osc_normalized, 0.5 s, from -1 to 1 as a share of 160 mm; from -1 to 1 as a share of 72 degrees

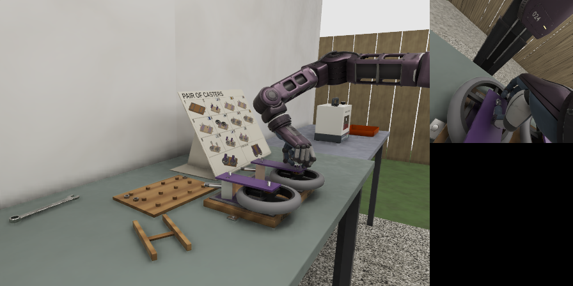R 433 -80 75, -1 1 -100, -93 37 1, 11, tips 15 23 91, 14 56 92, 6 37 62, -8 34 55, -18 33 50. Base. Camera 371 726 307, 34 -92 -21, -94 -35 1

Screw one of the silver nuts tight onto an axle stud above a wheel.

[-0.001, -0.001, 0.000, 0.000, 0.000, 0.000, 0.72, 0.000, 0.000, 0.000, 0.000, 0.000, 0.000, 0.000, 0.000, 0.000, 0.000, 0.000, 0.000, 0.000, 0.000, 0.000, 0.000, 0.000, 0.000]
